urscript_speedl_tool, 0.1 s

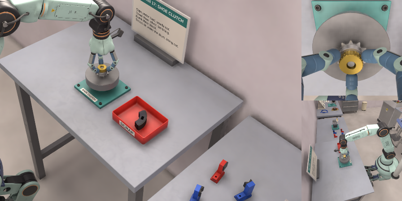R -116 1038 1193, 0 100 1, 26 0 -97, 34, tips 0 -26 145, 21 12 145, -21 12 145. Base. Camera 1155, 5 71 70, 100 -6 0

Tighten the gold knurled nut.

speedl(in_tool([0.000, 0.000, 0.000, 0.00, 0.00, 0.00]), a=5)
rq_move(181)
set_thumb([0.000, 0.000, 0.000])
set_index([0.000, 0.000, 0.000])
set_middle([0.000, 0.000, 0.000])
set_base([0.000, 0.000, 0.00])
